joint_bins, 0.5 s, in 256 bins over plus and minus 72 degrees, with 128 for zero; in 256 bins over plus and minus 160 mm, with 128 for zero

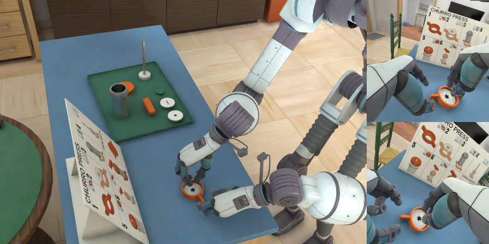R joints 45 12 -31 116 -12 -105 52, 665 -91 63, 1 -1 -100, 89 -46 1, 5, tips 21 45 154, 34 70 154, 9 70 155. L joints 36 22 -25 112 35 -55 50, 668 -7 45, 3 -72 -70, -100 -4 0, 26, tips 21 -26 153, 22 -90 155, 8 -54 93. Torso joints 454. Base. Camera 1216 551 1065, -46 -58 -67, -80 60 3

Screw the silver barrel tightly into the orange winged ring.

128 139 137 135 150 136 110 61 128 118 128 128 139 128 128 139 128 128 128 128 128 128 128 128 55 128 128 128 128 128 128 128 128 128 128 128 128 128
